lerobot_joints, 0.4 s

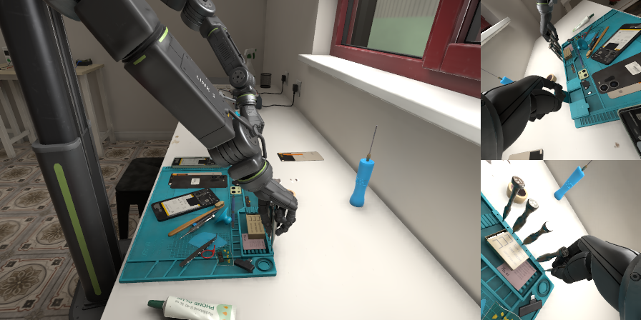R joints 10 66 -61 77 11 -18 64, 368 -486 821, -10 -15 -98, 99 -4 -10, 1, tips 15 32 104, 20 43 106, 6 48 105, -8 35 51, -18 34 46. L joints 58 -2 -120 53 113 -18 -45, 421 -119 842, -6 0 -100, -13 99 1, 0, tips 28 -65 79, 24 -89 104, 5 -33 54, -8 -32 49, -18 -31 46. Torso joints 924. Base. Camera 189 -866 1180, 24 86 -45, 96 -26 2
{"right_j1.pos": 10.3, "right_j2.pos": 65.8, "right_j3.pos": -61.4, "right_j4.pos": 76.8, "right_j5.pos": 10.7, "right_j6.pos": -17.8, "right_j7.pos": 64.5, "right_grip.pos": 1, "right_thumb_x.pos": 14.8, "right_thumb_y.pos": 32.0, "right_thumb_z.pos": 104.4, "right_index_x.pos": 19.6, "right_index_y.pos": 43.3, "right_index_z.pos": 105.7, "right_middle_x.pos": 5.7, "right_middle_y.pos": 48.0, "right_middle_z.pos": 105.2, "right_ring_x.pos": -8.5, "right_ring_y.pos": 35.1, "right_ring_z.pos": 50.9, "right_little_x.pos": -18.3, "right_little_y.pos": 33.7, "right_little_z.pos": 46.0, "left_j1.pos": 58.4, "left_j2.pos": -2.1, "left_j3.pos": -120.0, "left_j4.pos": 53.2, "left_j5.pos": 113.2, "left_j6.pos": -18.3, "left_j7.pos": -44.5, "left_grip.pos": 0, "left_thumb_x.pos": 27.7, "left_thumb_y.pos": -65.2, "left_thumb_z.pos": 79.1, "left_index_x.pos": 23.6, "left_index_y.pos": -89.1, "left_index_z.pos": 104.2, "left_middle_x.pos": 4.6, "left_middle_y.pos": -33.4, "left_middle_z.pos": 53.7, "left_ring_x.pos": -7.9, "left_ring_y.pos": -31.7, "left_ring_z.pos": 49.4, "left_little_x.pos": -18.2, "left_little_y.pos": -31.3, "left_little_z.pos": 46.2, "t1.pos": 923.8, "forward.pos": 0.0, "left.pos": 0.0, "turn_left.pos": 0.0}

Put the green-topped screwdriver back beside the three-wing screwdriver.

{"right_j1.pos": 10.3, "right_j2.pos": 65.8, "right_j3.pos": -61.4, "right_j4.pos": 76.8, "right_j5.pos": 10.7, "right_j6.pos": -17.8, "right_j7.pos": 64.5, "right_grip.pos": 0, "right_thumb_x.pos": 14.0, "right_thumb_y.pos": 37.1, "right_thumb_z.pos": 102.8, "right_index_x.pos": 19.4, "right_index_y.pos": 42.4, "right_index_z.pos": 105.1, "right_middle_x.pos": 5.0, "right_middle_y.pos": 44.7, "right_middle_z.pos": 104.0, "right_ring_x.pos": -8.6, "right_ring_y.pos": 35.1, "right_ring_z.pos": 50.5, "right_little_x.pos": -17.4, "right_little_y.pos": 33.7, "right_little_z.pos": 45.2, "left_j1.pos": 58.4, "left_j2.pos": -2.1, "left_j3.pos": -119.9, "left_j4.pos": 53.2, "left_j5.pos": 113.2, "left_j6.pos": -18.3, "left_j7.pos": -44.6, "left_grip.pos": 0, "left_thumb_x.pos": 27.7, "left_thumb_y.pos": -65.3, "left_thumb_z.pos": 78.9, "left_index_x.pos": 24.0, "left_index_y.pos": -92.3, "left_index_z.pos": 102.3, "left_middle_x.pos": 4.6, "left_middle_y.pos": -33.4, "left_middle_z.pos": 53.6, "left_ring_x.pos": -7.9, "left_ring_y.pos": -31.8, "left_ring_z.pos": 49.3, "left_little_x.pos": -18.1, "left_little_y.pos": -31.3, "left_little_z.pos": 46.1, "t1.pos": 923.9, "forward.pos": 0.0, "left.pos": 0.0, "turn_left.pos": 0.0}
